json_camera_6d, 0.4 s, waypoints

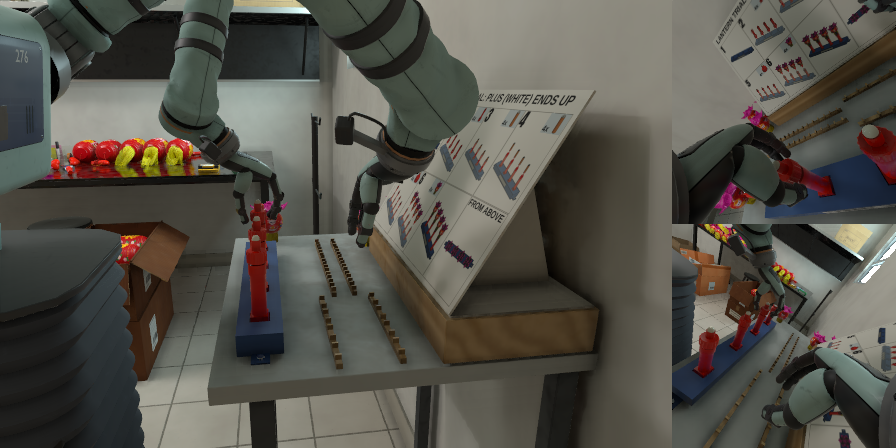R 30 11 595, -23 94 24, -11 -27 96, 30, tips 13 18 105, 18 60 105, 4 61 105. L -130 -15 792, 1 96 29, -83 17 -53, 37, tips 13 -14 105, 18 -64 105, 4 -64 105. Base. Camera 1107, 0 -96 -28
{"right": {"position": [0.030, 0.011, 0.595], "rotation": [-0.966, -0.198, -0.164, -0.107, -0.272, 0.956], "gripper": 0.030, "thumb": [0.013, 0.018, 0.105], "index": [0.018, 0.060, 0.105], "middle": [0.004, 0.061, 0.105]}, "left": {"position": [-0.130, -0.015, 0.792], "rotation": [0.561, 0.233, -0.794, -0.828, 0.170, -0.535], "gripper": 0.037, "thumb": [0.013, -0.014, 0.105], "index": [0.018, -0.064, 0.105], "middle": [0.004, -0.064, 0.105]}, "base": [0.000, 0.000, 0.000]}

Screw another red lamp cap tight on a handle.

{"right": {"position": [0.030, 0.011, 0.595], "rotation": [-0.966, -0.199, -0.164, -0.107, -0.271, 0.957], "gripper": 0.030, "thumb": [0.013, 0.017, 0.105], "index": [0.018, 0.060, 0.105], "middle": [0.004, 0.060, 0.105]}, "left": {"position": [-0.130, -0.018, 0.791], "rotation": [0.864, 0.137, -0.485, -0.504, 0.238, -0.830], "gripper": 0.037, "thumb": [0.012, -0.014, 0.105], "index": [0.018, -0.064, 0.105], "middle": [0.004, -0.064, 0.105]}, "base": [0.000, 0.000, 0.000]}
